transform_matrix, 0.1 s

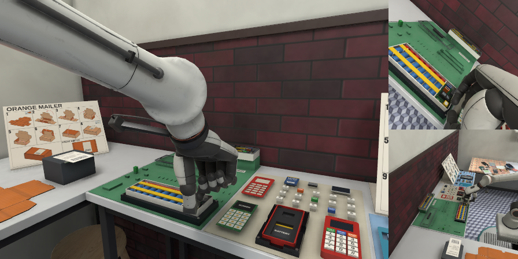R 503 -17 44, 3 0 -100, 98 18 3, 2, tips 24 49 155, 26 84 156, 8 62 105, -14 57 94, -30 55 84. Base. Camera 97 -271 309, 83 53 -20, 53 -85 -3
matrix: -0.176 0.984 0.034 0.503 0.984 0.176 0.003 -0.017 -0.003 0.034 -0.999 0.044; gripper: 0.002; thumb: 0.024 0.049 0.155; index: 0.026 0.084 0.156; middle: 0.008 0.062 0.105; ring: -0.014 0.057 0.094; little: -0.030 0.055 0.084
base: 0.000 0.000 0.000

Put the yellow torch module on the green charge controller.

matrix: -0.369 0.929 0.024 0.507 0.929 0.369 0.012 -0.014 0.002 0.027 -1.000 0.043; index: 0.025 0.084 0.156; ring: -0.014 0.057 0.093; little: -0.030 0.055 0.085
